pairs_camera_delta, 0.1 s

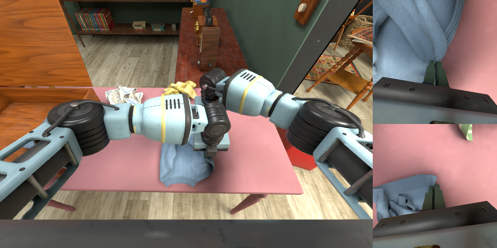R 86 -16 676, -2 61 79, 100 2 0, 2. L 79 116 569, 2 61 79, 100 0 -2, 5. Base. Head 0 52. Camera 537, 0 -62 -79

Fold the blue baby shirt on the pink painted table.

R: position x=-2 y=+1 z=+1 grip=-1 | L: position x=-3 y=+1 z=+2 rotation rx=+0.0 ry=-0.4 rz=+0.3 grip=-5 | base forward=+0 left=+0 turn_left=+0.0
